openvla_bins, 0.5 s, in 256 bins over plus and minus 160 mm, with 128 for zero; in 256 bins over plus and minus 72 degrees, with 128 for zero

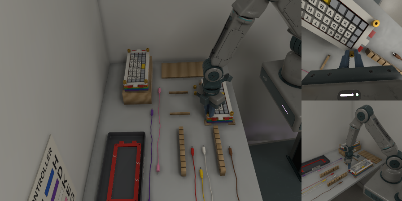R 242 50 1279, 7 73 68, 61 51 -61, 13. Base. Camera 980, -7 -73 -68

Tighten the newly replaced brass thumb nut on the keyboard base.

128 128 129 135 203 199 0 128 128 128
